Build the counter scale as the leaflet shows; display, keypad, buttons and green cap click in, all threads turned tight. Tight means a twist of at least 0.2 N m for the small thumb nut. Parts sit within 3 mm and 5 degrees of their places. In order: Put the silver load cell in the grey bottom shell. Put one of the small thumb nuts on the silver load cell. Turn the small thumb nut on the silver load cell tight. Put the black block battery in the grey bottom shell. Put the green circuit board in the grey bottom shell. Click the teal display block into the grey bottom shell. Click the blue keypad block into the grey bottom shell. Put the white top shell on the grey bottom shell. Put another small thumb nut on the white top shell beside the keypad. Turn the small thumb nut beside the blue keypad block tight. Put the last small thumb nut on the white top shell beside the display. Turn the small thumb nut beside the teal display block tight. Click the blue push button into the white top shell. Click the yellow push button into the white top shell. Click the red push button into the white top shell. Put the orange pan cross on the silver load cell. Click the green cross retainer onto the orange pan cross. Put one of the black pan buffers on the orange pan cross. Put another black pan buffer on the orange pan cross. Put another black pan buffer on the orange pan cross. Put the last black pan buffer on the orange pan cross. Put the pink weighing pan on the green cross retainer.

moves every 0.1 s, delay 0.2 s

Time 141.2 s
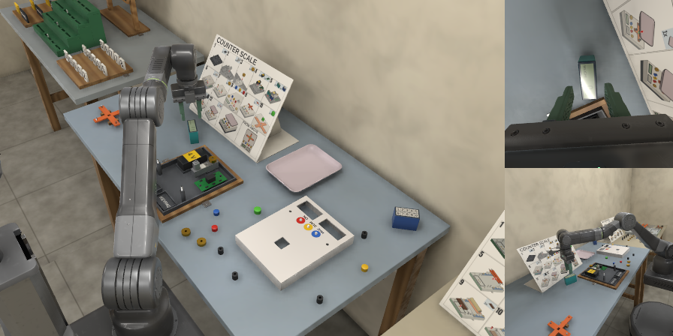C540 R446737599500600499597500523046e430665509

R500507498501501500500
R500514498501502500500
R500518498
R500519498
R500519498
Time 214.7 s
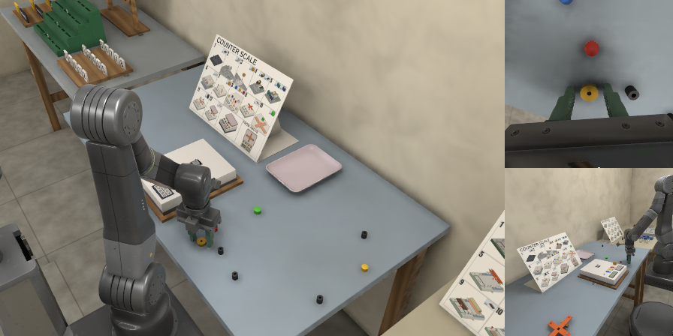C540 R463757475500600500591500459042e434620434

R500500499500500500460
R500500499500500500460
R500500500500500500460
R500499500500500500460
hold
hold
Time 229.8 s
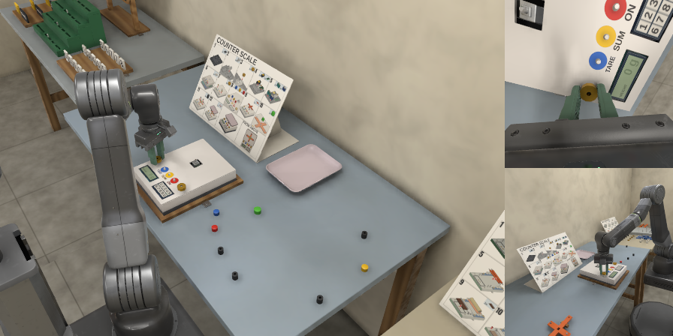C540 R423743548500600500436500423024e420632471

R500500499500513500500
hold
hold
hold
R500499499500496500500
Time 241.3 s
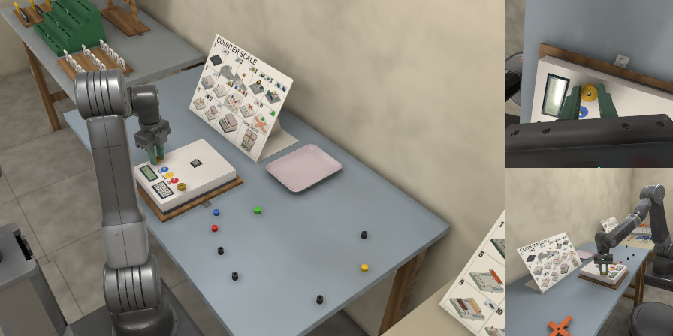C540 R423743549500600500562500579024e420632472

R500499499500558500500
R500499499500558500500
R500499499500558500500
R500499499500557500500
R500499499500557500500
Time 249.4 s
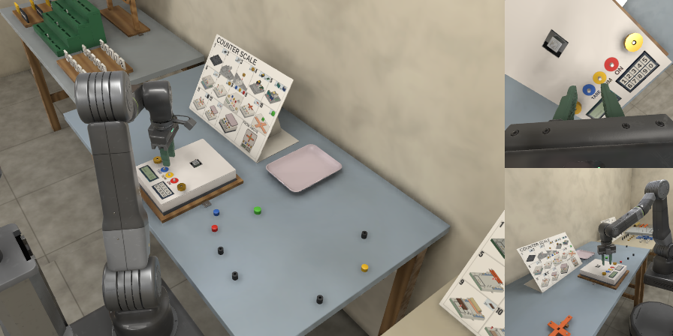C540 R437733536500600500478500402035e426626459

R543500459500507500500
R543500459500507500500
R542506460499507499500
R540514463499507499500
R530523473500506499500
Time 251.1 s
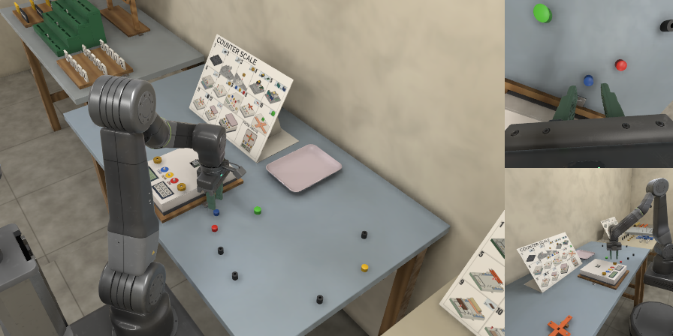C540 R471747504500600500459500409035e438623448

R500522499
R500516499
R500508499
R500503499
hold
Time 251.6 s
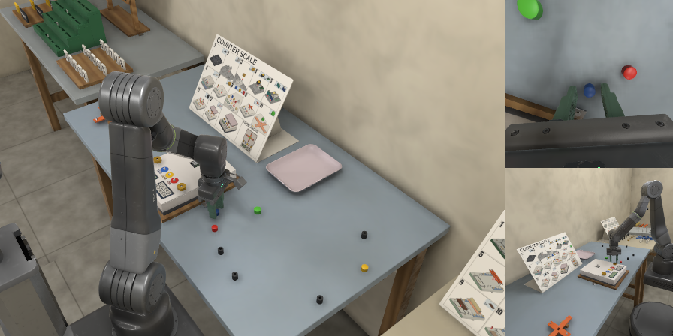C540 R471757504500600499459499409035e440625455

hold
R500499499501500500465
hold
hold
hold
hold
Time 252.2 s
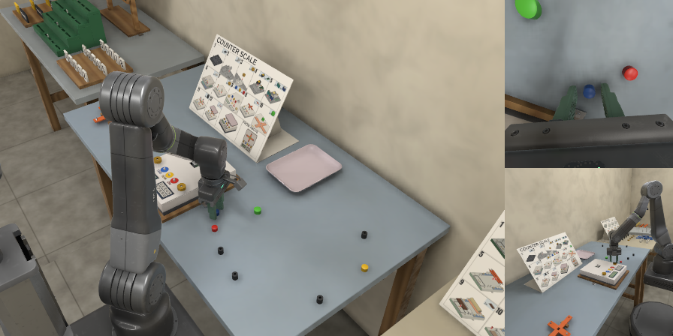C540 R471757504500600500459500409035e440626456

hold
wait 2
R500486500
R499471500
R494454504
R487447510
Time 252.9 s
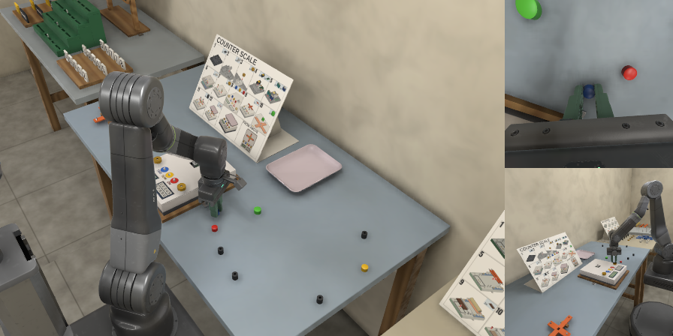C540 R471755504500600500459500409016e440625454

R473455522499501500500
R461470533
R453485540500500500500
R450495542
R449501542
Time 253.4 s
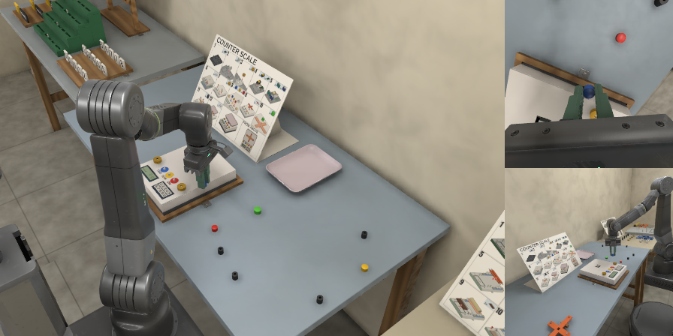C540 R461733513500600500458500409016e433621442

R451503541
R458507536
R467511528
R480514517
R490512508
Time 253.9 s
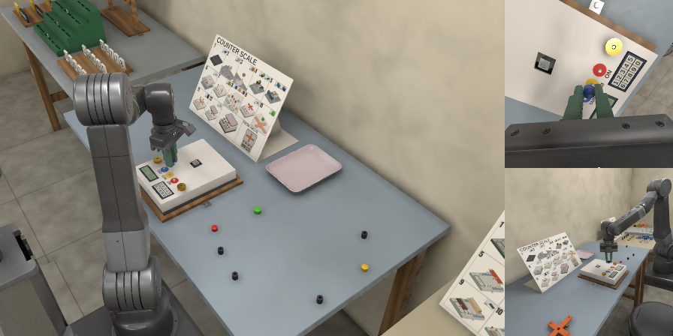C540 R435733534501600500459500409016e426625456

R497507502
hold
hold
hold
R500504499
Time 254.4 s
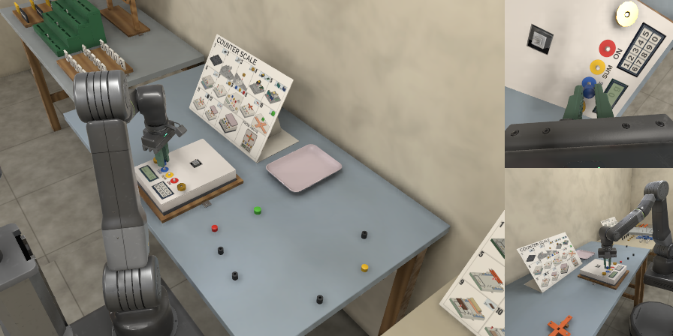C540 R430737539500600500459500409016e424628462

R500508499500501500500
R500508499
R500505499500500500500
R501504499
R501504499
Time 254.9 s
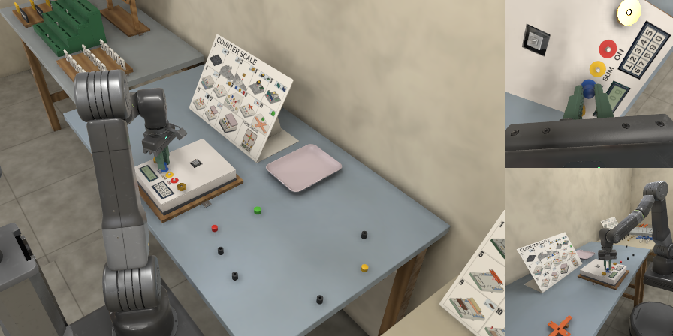C540 R430740539500600500458500409016e424628463

R500505499
R500505499
R500506499
R501507499
R501509499
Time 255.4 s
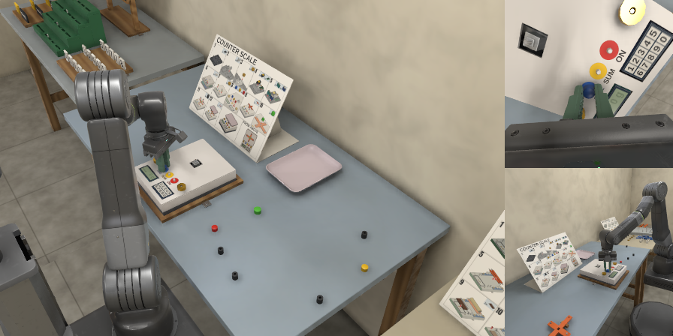C540 R430743539500600500458500409016e424629465

R501511499
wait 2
R500508499
R500505499
R500504499
hold
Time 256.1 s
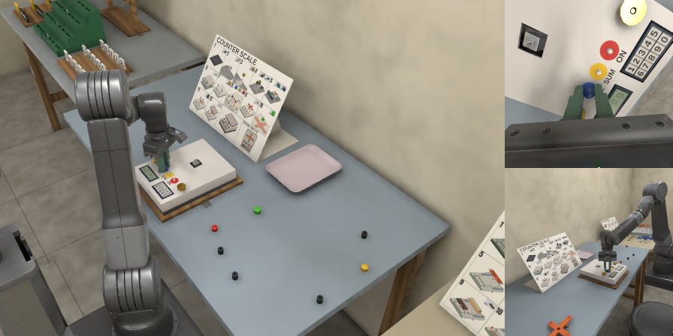C540 R430743539500600500458500409016e424629465

hold
R500501499
R500499499
R500498499
hold
hold
R500499499
R500499499500500500510
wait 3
R500500499
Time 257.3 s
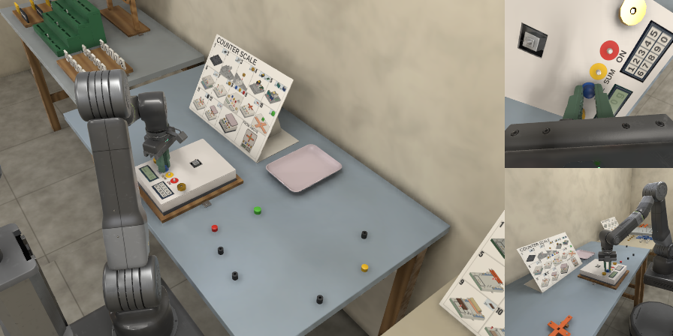C540 R430743539500600500458500409016e424629465

hold
R501498499
R502487498
R507477495
R524476485500502499500
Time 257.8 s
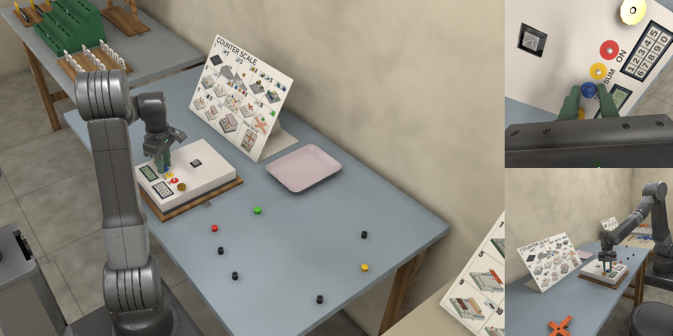C540 R430743539500600500458500409026e424629465

R542482474499503498507
R552490467499503498500
R554496466499503498500
R555499466498503497500
R555500465498503497500
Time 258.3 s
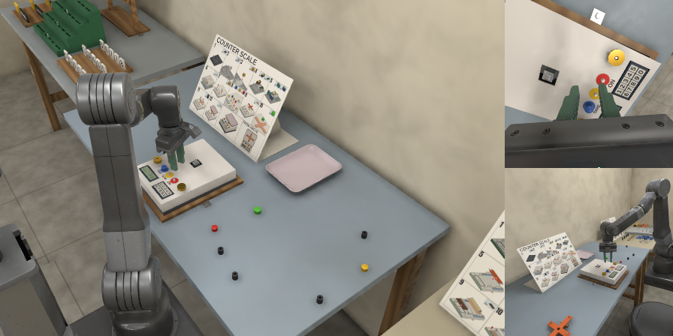C540 R445733530502600499455500411033e429624454

R555500465499503497500
R555500466499502497500
R555500466498502498500
R555500466498503498500
R555500465498503497500
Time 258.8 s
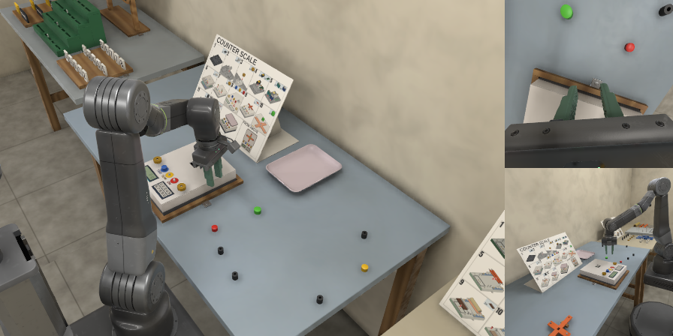C540 R474733512506600497451500413033e436622446

R555500465499503497500
R555500465499503497500
R555500466498503497500
R555500466498503497500
R555500466498503497500
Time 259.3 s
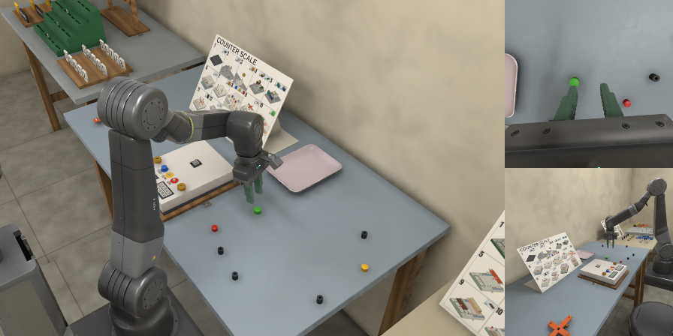C540 R503733494509599495446500416033e444623443

R555500466498503497500
R555499466
R556500466499502498500
R556500466498503497500
R555500466498503497500
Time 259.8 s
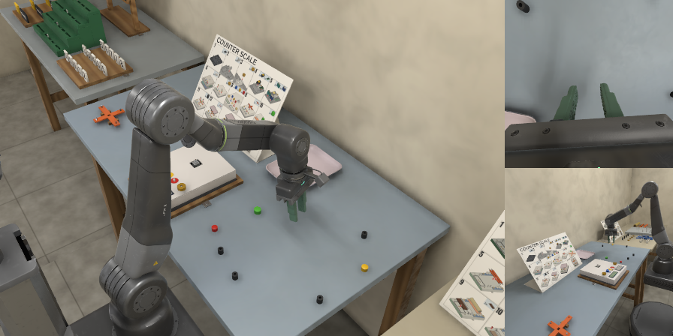C540 R532733477512599491442500419033e457625444

R554501466498503497500
R554506467498503497500
R551513469
R538522476499501498500
R524528485
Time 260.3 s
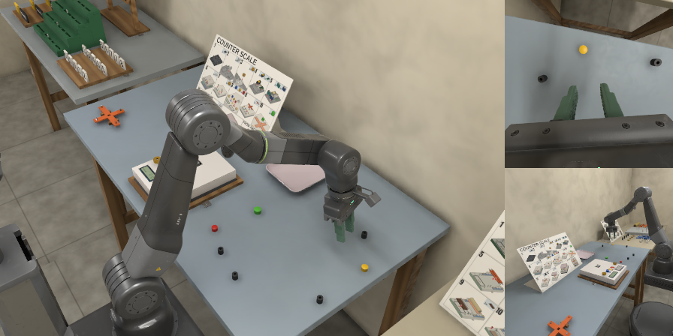C540 R561734459515598488438500422033e475632444

R511525494
R503517498
R499508500
R499502500
hold
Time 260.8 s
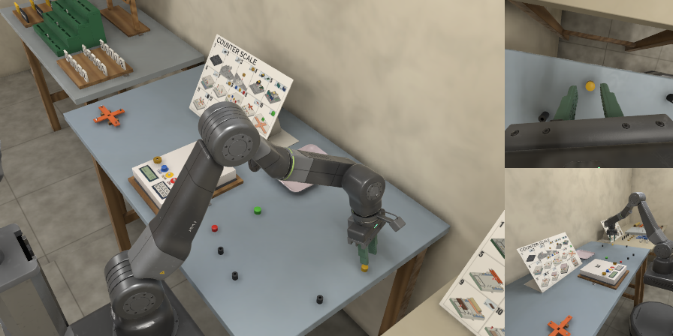C540 R573746452516598487437500422033e487639444

hold
hold
hold
R498499501
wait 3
R499507499
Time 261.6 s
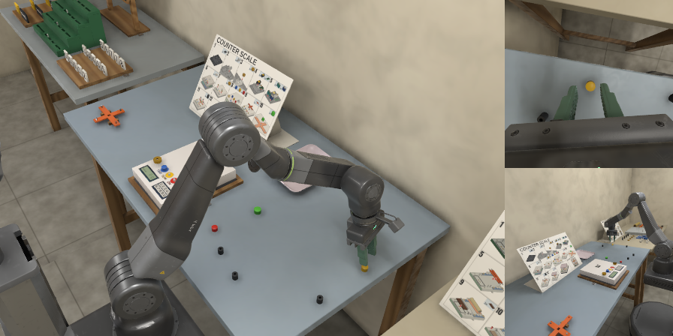C540 R573747452516598487437500422033e487639445

R499515499
R499520499
R499520499
R499514499
R499508500
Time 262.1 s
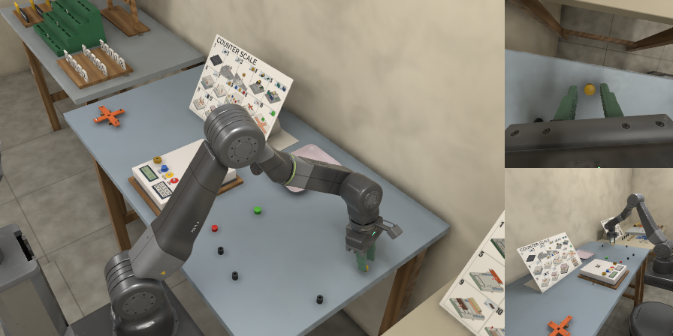C540 R573753452516598487437500422033e490641445

hold
hold
R499499500500500500466
hold
hold
hold
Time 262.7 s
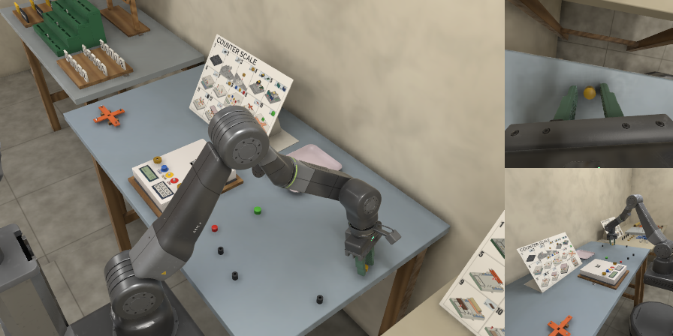C540 R573757452516598487437500422033e492642446

hold
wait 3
R499486500
R498471500
R493455503
R485448508
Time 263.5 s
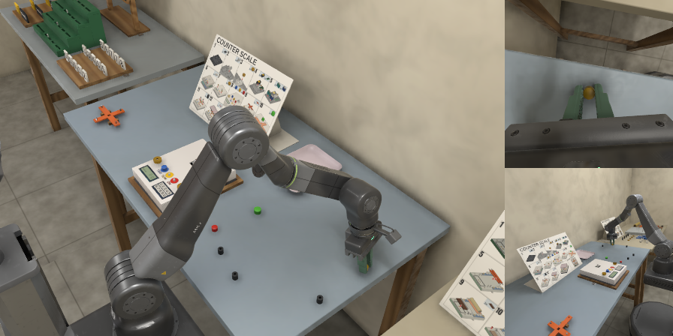C540 R573755452516598487437500422017e491642446

R471454517
R457469525
R449484530
R446494532
R445499532
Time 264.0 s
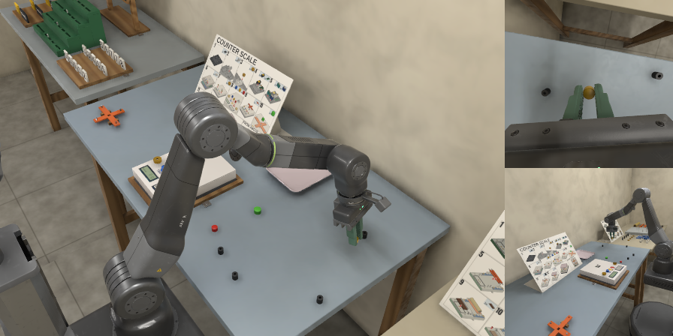C540 R562733458517598487437500422017e474631443

R445500532
R444500532
R444500532500501501500
R444500532
R445500532
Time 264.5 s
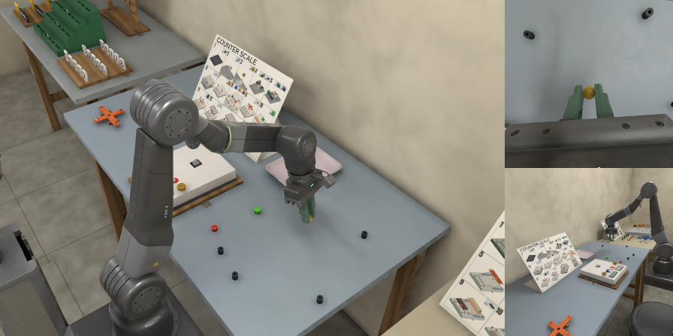C540 R533732475517598487437500422017e456625444

R445500532
R445500532
R445500532
R445500533
R445500533
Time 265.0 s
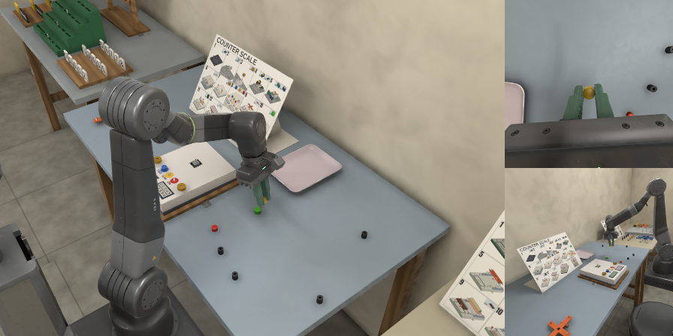C540 R503731492517598486436500423017e443622443

R445500533
R445501532
R445501532
R445500533
R445500533
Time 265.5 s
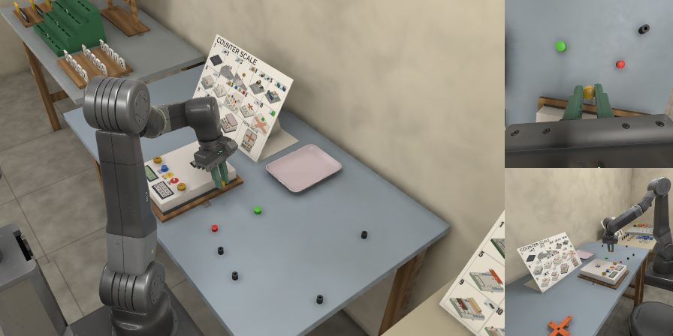C540 R474731509517598486436500423017e435622447

R445501533
R447502532
R454507527
R464511521
R478513513
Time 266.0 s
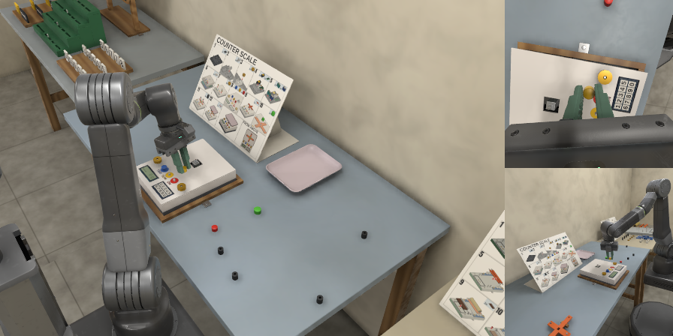C540 R445732526517598486436500423017e426625456

R490511507
R497507502
R500502500
hold
hold
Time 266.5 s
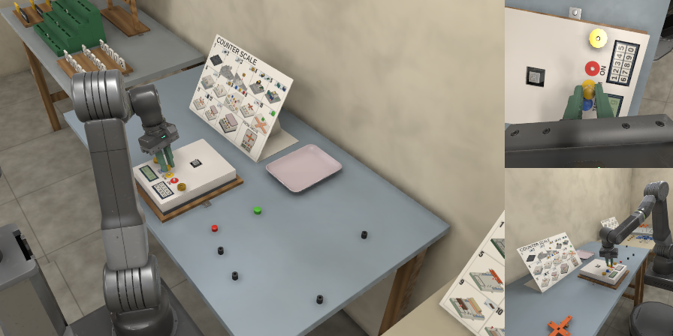C540 R434737532516598486436500423017e422628464

hold
hold
R502499498
hold
R501500499
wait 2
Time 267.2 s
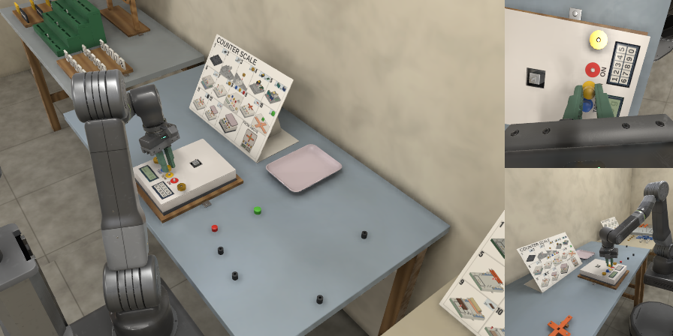C540 R435737532516598486436500423017e422628464

R500503499
R500507499
R501507499
R501505499
R500505499
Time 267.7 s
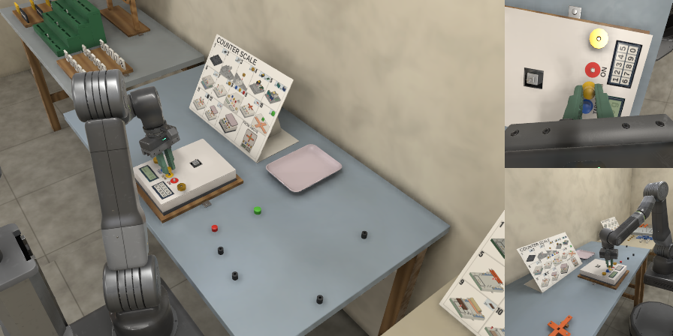C540 R435739532516598486436500423017e422629465

R500505499
R500505499
R501505499
R500506499
R500507499
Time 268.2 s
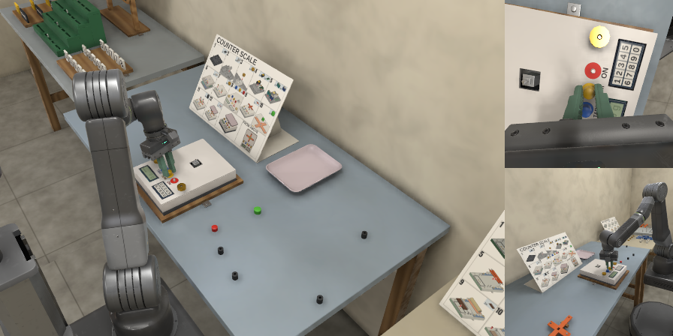C540 R435742532516598486436500423017e422630466

R500509499
R501511499
hold
hold
R500508499
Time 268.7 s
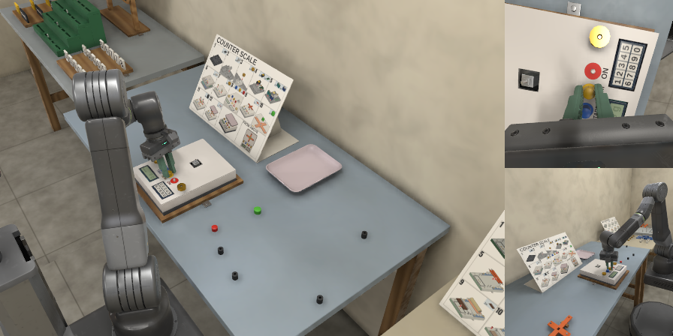C540 R435743532516598487436500423017e422630467

R500505499
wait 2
R501501499
R501499499
R500498499
hold
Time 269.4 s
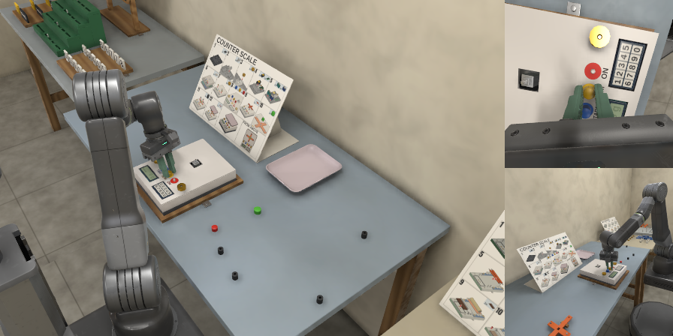C540 R435743532516598486436500423017e422630467

hold
R500499499
R500500499500501500510
hold
R500500499500500500500
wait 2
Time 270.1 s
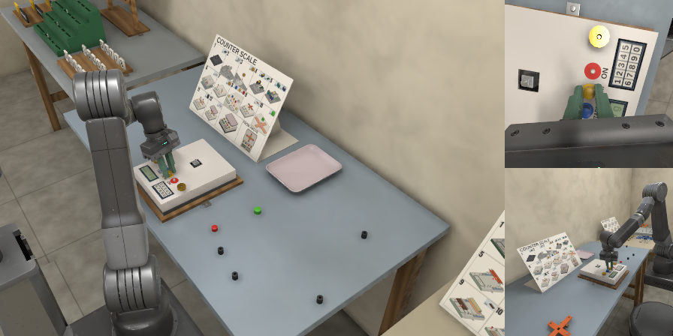C540 R435743532516598486436500423017e422630466

hold
R501497499
R502487498501500501500
R505477494
R518477478502500502500
R530483462503500504507
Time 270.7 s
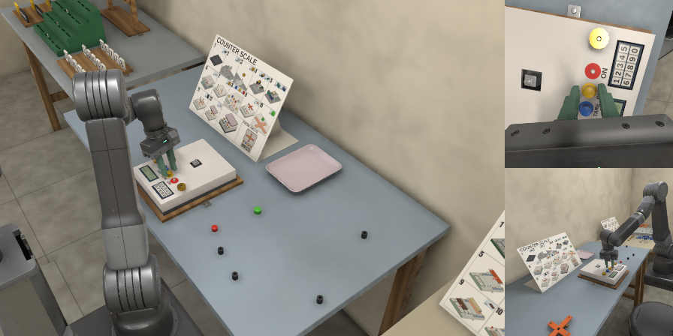C540 R435739532515598487436500423027e422629465

R538491453504500505500
R539497452504500505500
R539500452504500504500
R538501452504499504500
R538505453504499504500
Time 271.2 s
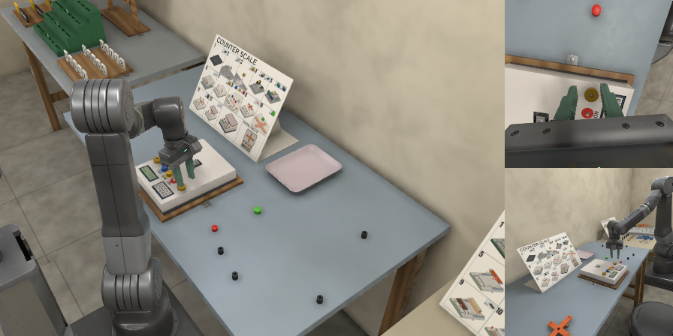C540 R452733511508599493436500423034e430622444

R536512456503500504500
R528522466502500503500
R518528478501500502500
R509525489
R503517496500500500500
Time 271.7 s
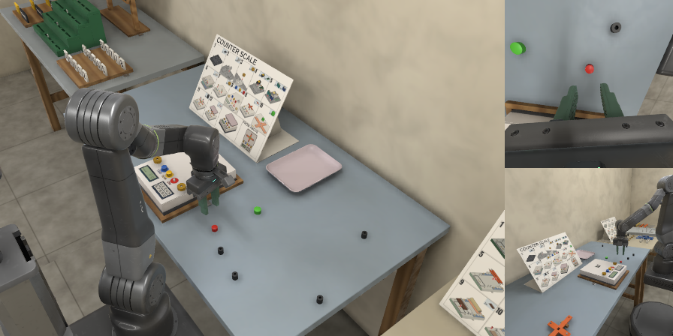C540 R470740490500600500437500423034e433620431

R500508499
hold
R500500500
hold
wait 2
R500500500
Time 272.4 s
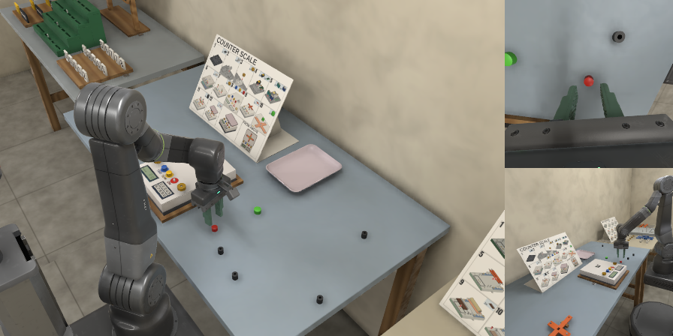C540 R471746488500600500437500423034e435620436

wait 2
R499508500
R499516500
R500522500
R500522500
R500516499
R500508500
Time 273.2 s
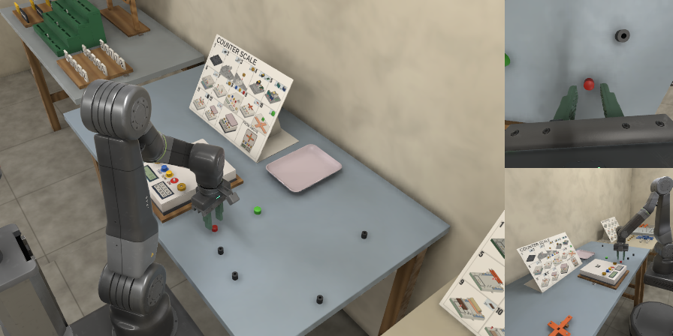C540 R471752488500600500437500423034e437621442

R500503499
hold
hold
R500499500500500500466
hold
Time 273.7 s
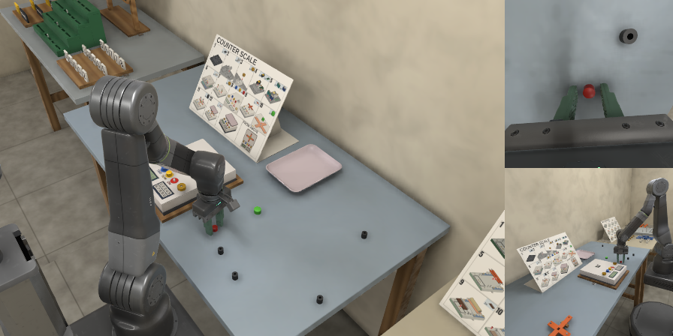C540 R471757488500600500437500423034e439623446

hold
R500500499
hold
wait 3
R500488500
R499473500
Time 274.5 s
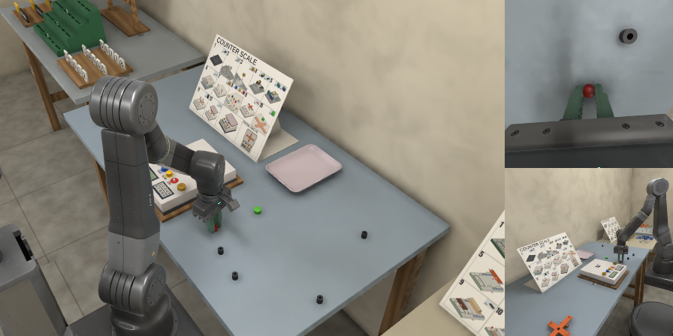C540 R471757488500600500437500423017e439623446

R496457504
R491449510
R481455522
R471468534
R465483543
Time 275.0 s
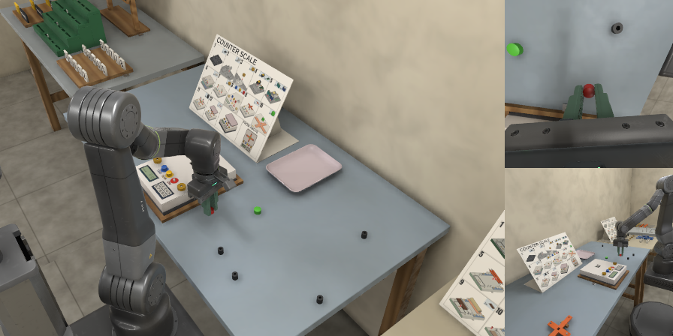C540 R468738492500600500437500423017e434620432

R462494546
R460500548501501501500
R461503546
R467508539
R474512531
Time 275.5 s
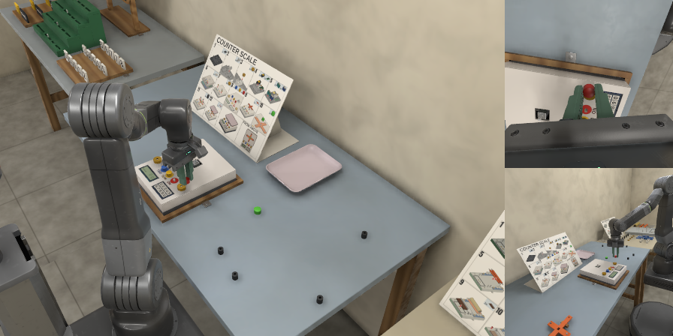C540 R449732515500600500436500423017e431621439

R484513519
R493512508
R499507502
hold
hold
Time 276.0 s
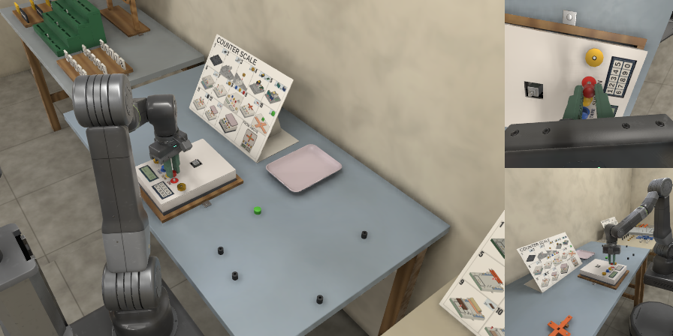C540 R439738526500600500436500423017e428624452

hold
R500503499
R500507499
R500507499
R500506499
R500505498
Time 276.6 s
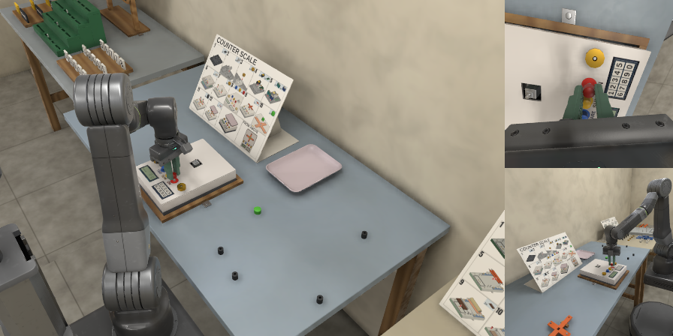C540 R439740526500600500436500423017e427624454

R500504499
R500504499
R500505499
R500506499
R500507499
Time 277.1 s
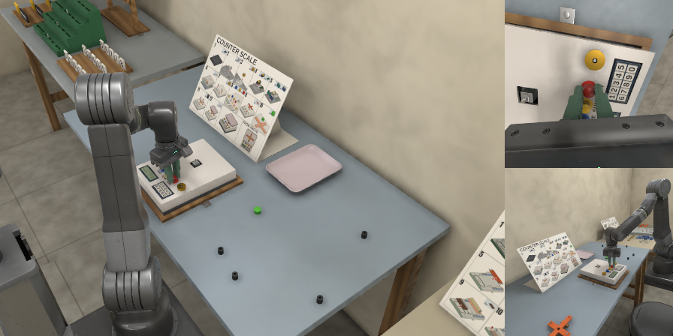C540 R439743526500600500436500423017e427625455

R500510499
R500511499
R500511499
hold
R500508499
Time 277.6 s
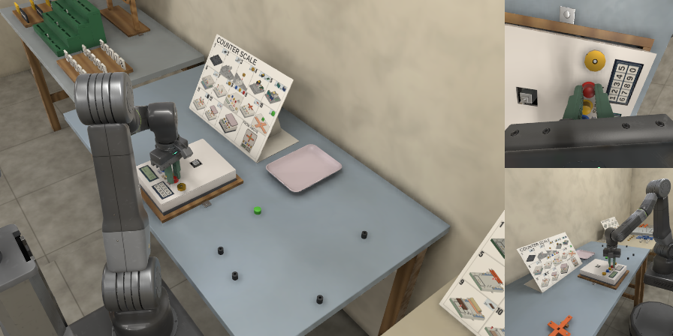C540 R439743526500600501436501423017e427625456

R500505499
hold
hold
R500502499
R500499499
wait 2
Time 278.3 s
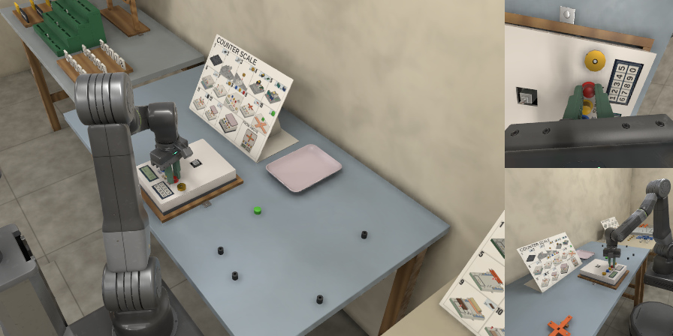C540 R439743526500600500436500423017e427625456

hold
R500500499500500500510
hold
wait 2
R500498500
R500488500500498500500
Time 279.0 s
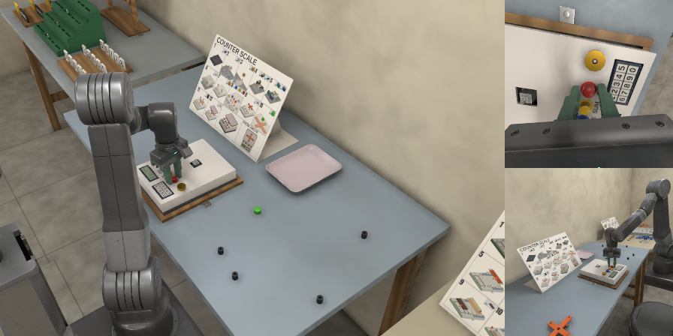C540 R439743526500600500436500423027e427625456

R496478504500494500500
R484476518500483500500
R471480534500473500511
R463489543500469500500
R461496545500468500500
